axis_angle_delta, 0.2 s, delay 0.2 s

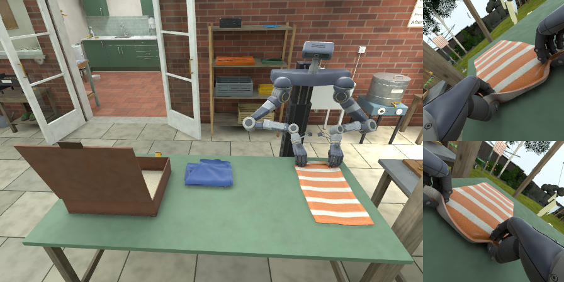R 426 -91 815, 19 12 -97, 98 8 20, 5, tips 17 42 122, 21 61 125, 4 62 125, -12 59 121, -28 60 109. L 428 84 815, 18 -12 -98, -97 12 -20, 0, tips 18 -46 121, 21 -61 125, 4 -60 124, -12 -58 122, -27 -59 109. Base. Camera 1671 -611 1744, -85 -5 -52, -5 100 -2

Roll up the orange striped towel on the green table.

right position: -0.5 -0.1 -0.1; rotation: -0.10 0.99 0.00 3.2; gripper: 3.0; thumb: -0.3 -2.1 0.3; index: 0.0 0.6 0.0; middle: 0.0 0.6 0.1; ring: 0.0 0.8 0.0; little: 0.0 0.9 0.0
left position: -0.5 0.1 -0.1; rotation: 0.01 1.00 0.01 3.2; gripper: 3.0; thumb: -0.4 2.3 0.4; index: 0.0 -0.5 0.1; middle: 0.1 -0.8 0.1; ring: 0.0 -1.0 0.0; little: 0.0 -0.9 0.0
base: 0.0 0.0 0.0
